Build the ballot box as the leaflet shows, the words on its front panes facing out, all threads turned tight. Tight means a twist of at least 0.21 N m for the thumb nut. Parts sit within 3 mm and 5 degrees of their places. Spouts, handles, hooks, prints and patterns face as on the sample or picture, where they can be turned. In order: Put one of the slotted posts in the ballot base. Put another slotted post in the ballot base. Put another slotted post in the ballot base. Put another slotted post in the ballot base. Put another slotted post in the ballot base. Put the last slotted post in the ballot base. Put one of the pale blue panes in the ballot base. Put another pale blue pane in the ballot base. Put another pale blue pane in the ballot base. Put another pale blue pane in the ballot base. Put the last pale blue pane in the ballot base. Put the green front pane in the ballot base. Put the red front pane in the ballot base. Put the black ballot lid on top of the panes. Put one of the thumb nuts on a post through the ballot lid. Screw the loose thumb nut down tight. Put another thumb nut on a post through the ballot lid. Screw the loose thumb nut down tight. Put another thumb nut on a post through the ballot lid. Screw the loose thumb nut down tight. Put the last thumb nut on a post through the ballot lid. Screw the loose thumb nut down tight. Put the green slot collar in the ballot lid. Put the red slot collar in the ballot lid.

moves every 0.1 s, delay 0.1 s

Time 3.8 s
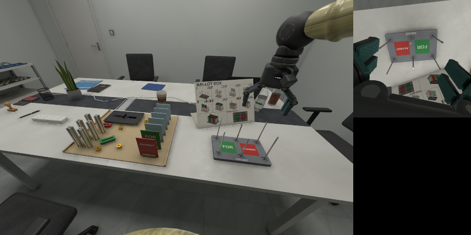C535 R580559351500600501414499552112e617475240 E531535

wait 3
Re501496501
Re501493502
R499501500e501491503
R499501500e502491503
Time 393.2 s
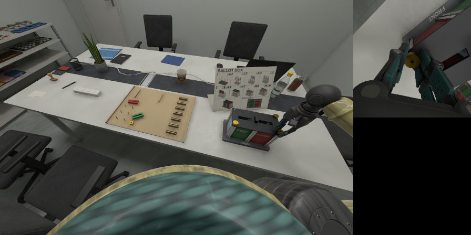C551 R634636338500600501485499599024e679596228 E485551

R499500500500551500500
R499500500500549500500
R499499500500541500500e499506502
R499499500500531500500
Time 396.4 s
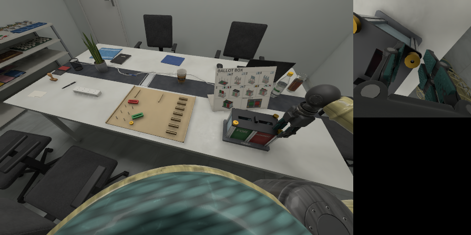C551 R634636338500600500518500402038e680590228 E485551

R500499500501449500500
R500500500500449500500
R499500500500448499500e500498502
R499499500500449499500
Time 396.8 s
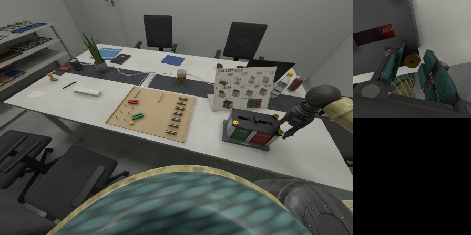C551 R634636338501600501582500443038e680589227 E485551

R499499500500451500500
R500500500500459500500
R500500500500469500462
R499499500500483500500
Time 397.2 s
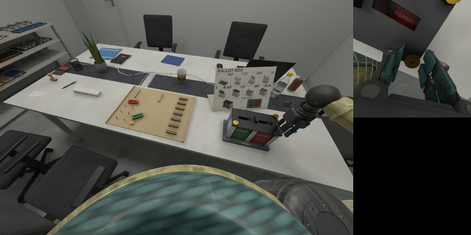C551 R634636338501600501600499502038e680587227 E485551

R499499500500496500500
R499499499500502500500
R499499500500504500500
R499499500500512500500e500504500
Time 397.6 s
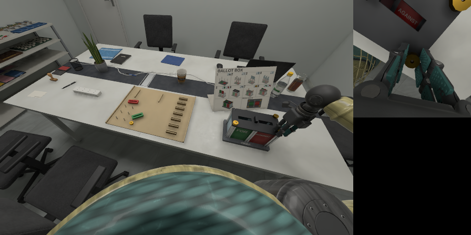C551 R634636338501600501600499504024e680587227 E485551

R499499500500522500500
R499499500500535500500
R499499500500546500500
R499499500500550500500e500503500
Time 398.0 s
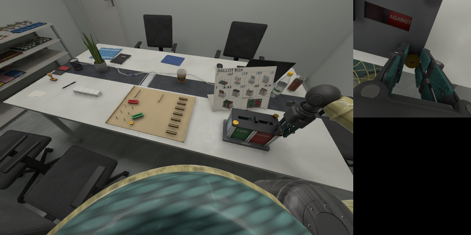C551 R634636338501600501589500455024e680588227 E485551

R499499500500551500500
R499499500500551500500
R499499500500552500500e500505499
R499499500500552500500
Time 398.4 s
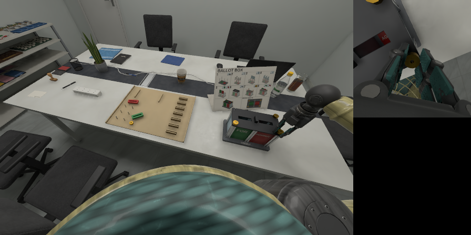C551 R634636338501600500532500405024e679590227 E485551

R499499500500551500500
R499499500500551500500
R499499500500551500500e500504499
R499499500501552500500
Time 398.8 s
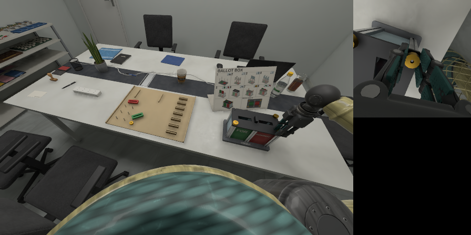C551 R634636338501600500456501410024e679591228 E485551

R499499500501551500500
R499499500500551500500e499507501
R499499500500551500500
R499499500500551500500
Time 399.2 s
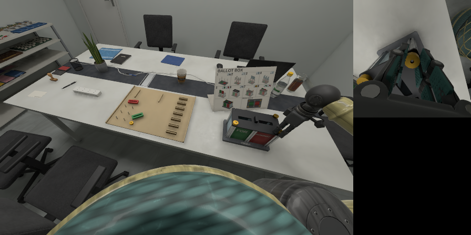C551 R634636338500600500406501467024e679593228 E485551

R499499500500552500500
R499499500500552500500
R499499500500551500500e499507501
R499499500500551500500
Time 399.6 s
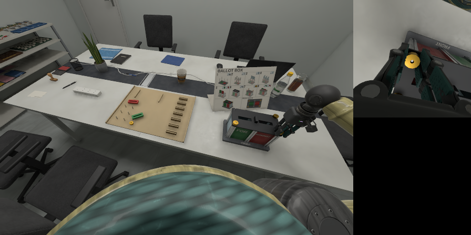C551 R634636338500600500410500543024e679594228 E485551

R499499500500551500500
R499499500500551500500
R499499500500552500500e499505501
R499499500500552500500
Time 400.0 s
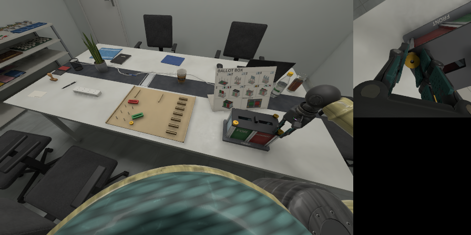C551 R634636338500600500466500594024e679596228 E485551

R499499500500551500500
R499499500500551500500e499504502
R499499500500549500500
R499499500500542500500
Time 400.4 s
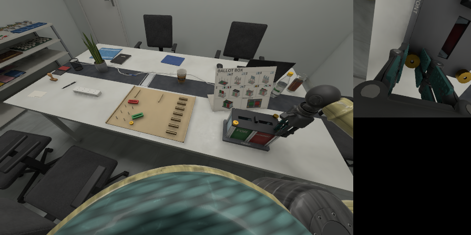C551 R634636338500600501541499591024e678598228 E485551

R499499500500531500500
R499499500500517500500
R499499500500506500500
hold
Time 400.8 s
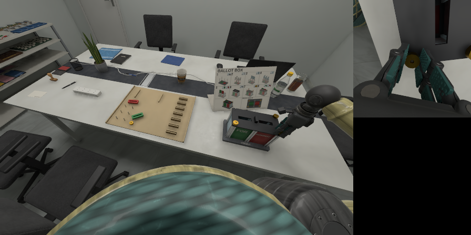C551 R634636338500600501566499575024e678598228 E485551

hold
R499499500500501500514
R499499500500500500500
R500499500500488500500e499502502
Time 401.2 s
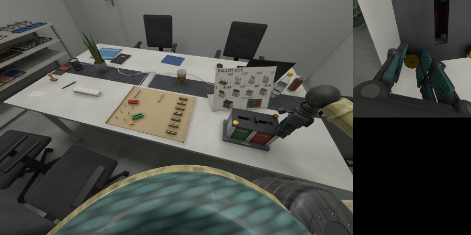C551 R634636338500600501566499575038e678598228 E485551

R500500500500474500500
R500500500500462500500
R499499499500453499500
R499499500500449500500e501498499
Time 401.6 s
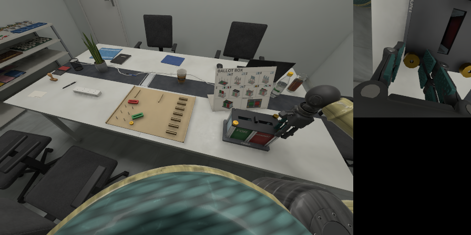C551 R634637338500600501519499598038e679597228 E485551

R499500500500449500500
R500500500500449500500
R500500499500448500500
R499499499500449500500e500498500
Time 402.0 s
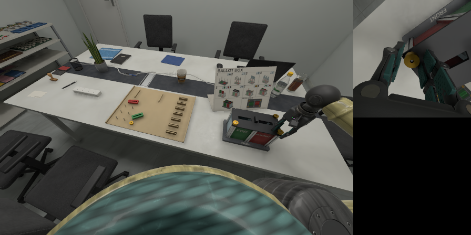C551 R634637338500600501444499583038e679595227 E485551

R499499500500449499500
R499499500500449499500
R499500500500449500500
R499500500500449500500e500500500
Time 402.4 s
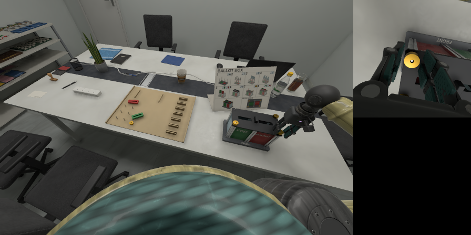C551 R634637338500600501402500519038e679593228 E485551

R500499500500449500500
R500499500500448500500
R499500499500448500500
R499500499500449500500
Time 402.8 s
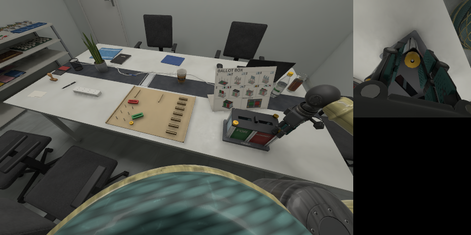C551 R634637338500600501417501444038e679592227 E485551

R500499500500449500500e500499501
R500499500500449500500
R500500500500449500500
R499499500500449499500
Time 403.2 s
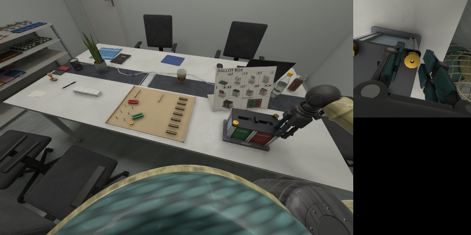C551 R634636338500600500480500402038e679591227 E485551

R499499500501449500500
R499500500500448500500e500501499
R500500499500449500500
R500500500500449500500
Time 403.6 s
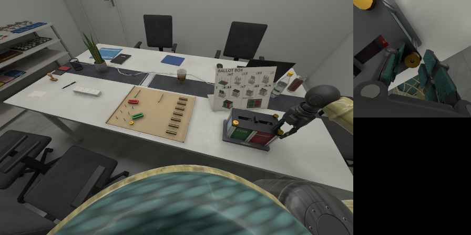C551 R634637338500600501555500416038e679590227 E485551

R499500500500449500500
R499499500500449500500
R499499499500451500500
R500499499500458500500
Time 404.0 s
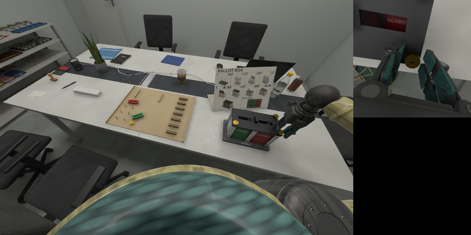C551 R634637338500600500597500478038e680588227 E485551

R500499500500469500462e500501500
R499500500500483500500
R499500500500496500500
hold
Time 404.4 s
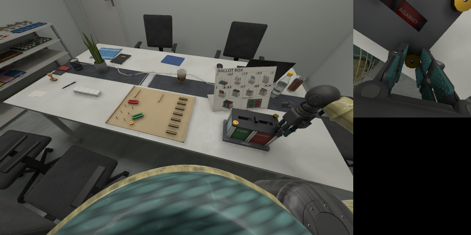C551 R634637338500600500600500506024e680588227 E485551

R499499500500504500500
R499499500500512500500
R499499500500522500500
R499499500500535500500
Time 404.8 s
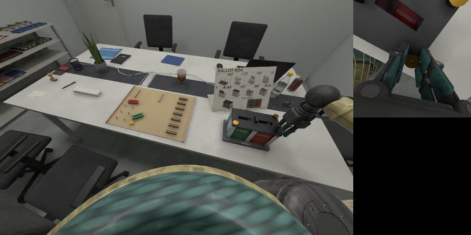C551 R634637338500600500599500488024e680588227 E485551

R499499500500545500500
R499499500500549500500e500505499
R499499500500550500500
R499499500500551500500
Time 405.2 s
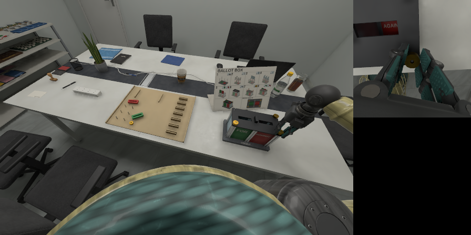C551 R634636338500600501567500426024e680589227 E485551

R499499500500551500500e499505501
R499499500500550500500
R499499500500550500500
R499499500500551500500
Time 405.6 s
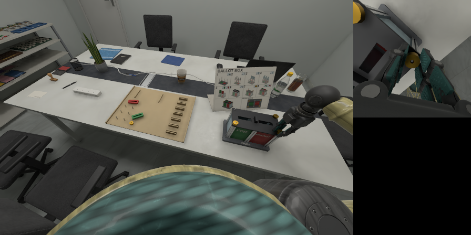C551 R634637338500600501497501400024e679591227 E485551

R499499500500551500500
R499499500500551500500e500504500
R499499500500551500500
R499499500500550500500
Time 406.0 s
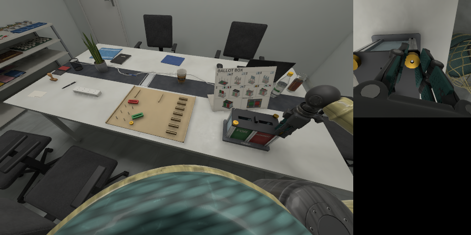C551 R634636338500600501428501431024e679591227 E485551

R499499500500548500500e499505501
R499499500500540500500
R499499500500530500500
R499499500500525500500
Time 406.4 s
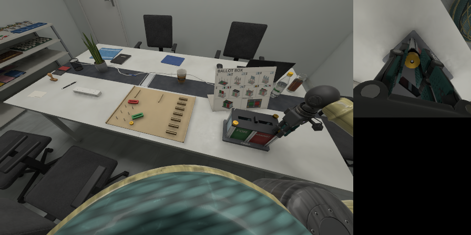C551 R634637338500600501401501484024e679593227 E485551

R499499500500524500500
R499499500500524500500
R499499500500524500500
R499499500500524500500e500504500
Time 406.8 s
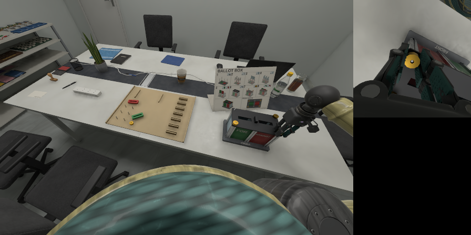C551 R634637338501600501402500521024e679593227 E485551

R499499500500524500500
R499499500500525500500
R499499500500524500500
R499499500500519500500
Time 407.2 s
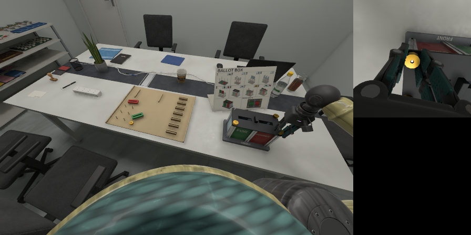C551 R634637338501600500415500553024e679594228 E485551

R499499500500513500500
R499499500500495500500
hold
hold
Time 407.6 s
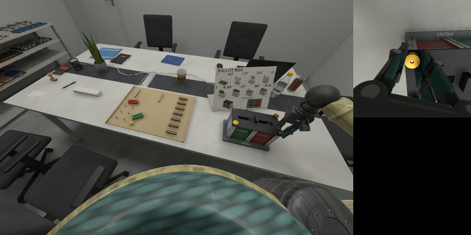C551 R634637338501600500417500555024e679593228 E485551

hold
hold
R499499500500499500520
hold
hold
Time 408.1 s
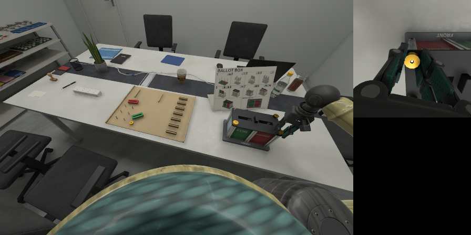C551 R634636338501600500416500554044e679593228 E485551

hold
hold
hold
R500494500500499500500
R499487500
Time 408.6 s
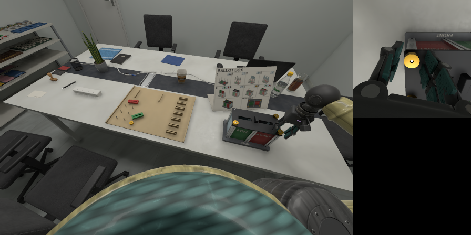C551 R634636338500600500416500554044e679593228 E485551

R495480502500499500500
R490476505500498500500
R480483510500498500500
R470492515500498499500
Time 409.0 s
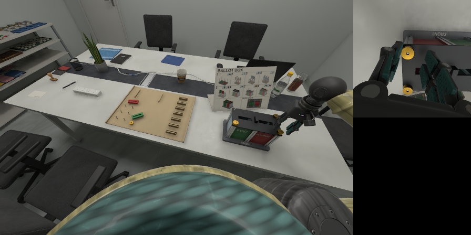C551 R630627341500600501414500552044e680592234 E485551

R460498521499497500500
R455501524499496500500
R453502525500496500500
R452502524500496501500
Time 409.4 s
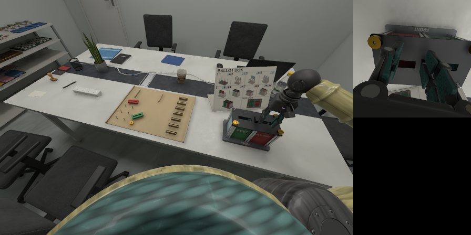C551 R611627351501600500412501547044e682585256 E485551

R452502523500497501500
R451502523501497500500
R451502521501497500500
R450502519500497501500
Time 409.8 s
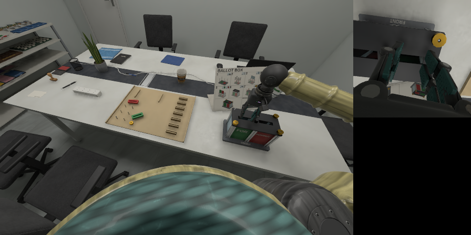C551 R590628361501600500410501543044e679578281 E485551

R450502517500497501500
R449501516500497501500
R448501514500496501500
R447502512501496501500
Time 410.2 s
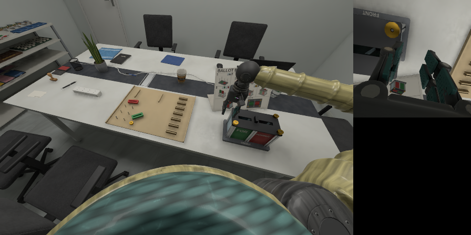C551 R567629368500600499408501538044e669569306 E485551

R448502510501495500500
R448501508500495500500
R447502506500496501500e466488547
R447502505501496501500e463491545
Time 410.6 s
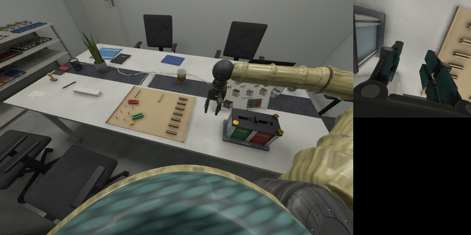C551 R544630372501600500405501532044e655562329 E485551

R447502504500496501500e461492544
R446502504500496501500e459491542
R447502504500496500500e457494540
R447502503501496500500
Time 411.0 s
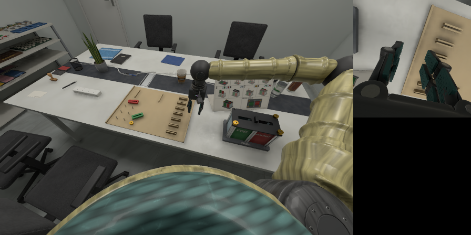C551 R521631374501600500403501526044e636559348 E485551

R446502503501497501500
R446502503500496501500e452495532
R447502504500496501500e452499529
R447502504500496501500e452499526
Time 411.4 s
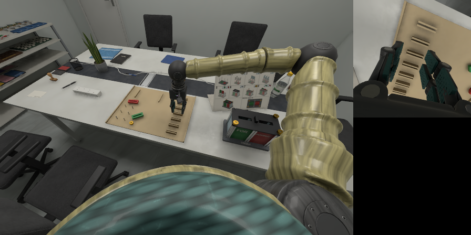C551 R497632376501600500402501520044e615556363 E485551

R447502504501496501500e449498524
R447502504501497500500e449500522
R447502504500497500500e448500519
R447503504500496501500e448502516
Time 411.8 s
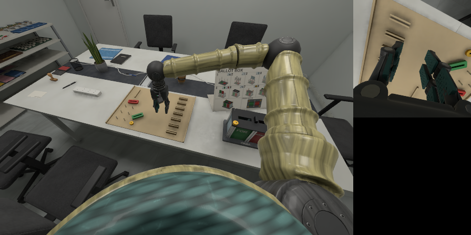C551 R474634377501600500401501515044e591556373 E485551

R447502504501496501500e450501513
R447501504501496501500e448501511
R447502504501496500500e448504509
R447503504500496501500e448505507
